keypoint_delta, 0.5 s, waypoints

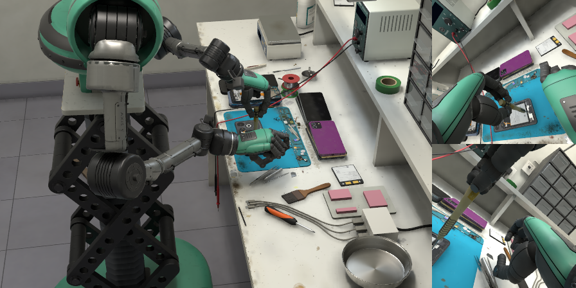R 151 1073 1443, 61 79 8, 78 -62 11, 16, tips 17 25 106, 17 68 107, 6 44 74, -10 41 66, -21 39 60. L 92 994 1537, 1 100 7, -92 4 -38, 5, tips 15 -38 124, 24 -57 125, 6 -58 125, -11 -43 56, -22 -42 51. Base. Camera 1888, -1 58 81, 100 1 0

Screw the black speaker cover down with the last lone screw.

R499499501t500499501i500500500m500500500r500500500l500500500 L500500496505499502496500498t501491497i499505498m500503499r501500501l500500500 B500500500
